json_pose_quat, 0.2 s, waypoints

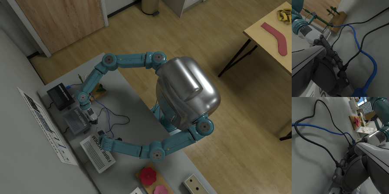R 630 -188 839, 34 10 -93, -27 96 1, 0, tips 20 36 106, 19 56 108, 7 45 62. L 619 -70 839, 22 -2 -97, 2 100 -2, 1, tips 21 -34 106, 23 -55 108, 6 -46 62. Base. Camera 557 265 2182, -24 -29 -93, -86 51 6
{"right": {"position": [0.630, -0.188, 0.839], "rotation": [0.178, -0.131, 0.975, 0.028], "gripper": 0.000, "thumb": [0.020, 0.036, 0.106], "index": [0.019, 0.056, 0.108], "middle": [0.007, 0.045, 0.062]}, "left": {"position": [0.619, -0.070, 0.839], "rotation": [0.112, 0.010, 0.994, -0.010], "gripper": 0.001, "thumb": [0.021, -0.034, 0.106], "index": [0.023, -0.055, 0.108], "middle": [0.006, -0.046, 0.062]}, "base": [0.000, 0.000, 0.000]}

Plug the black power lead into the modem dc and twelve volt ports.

{"right": {"position": [0.635, -0.190, 0.841], "rotation": [0.176, -0.123, 0.976, 0.023], "thumb": [0.021, 0.056, 0.092], "index": [0.023, 0.036, 0.092], "middle": [0.007, 0.045, 0.061]}, "left": {"position": [0.623, -0.068, 0.839], "rotation": [0.116, -0.003, 0.993, -0.010], "gripper": 0.000, "thumb": [0.020, -0.049, 0.098], "index": [0.021, -0.042, 0.100], "middle": [0.006, -0.045, 0.063]}}
